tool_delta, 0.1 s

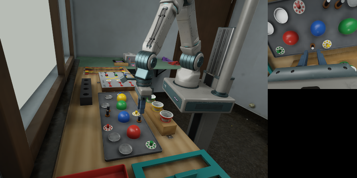R 59 332 563, 1 100 1, -20 -1 98, 28. Camera 408, 3 39 92, 100 -8 0

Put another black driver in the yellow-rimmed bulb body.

R502502507500501500506
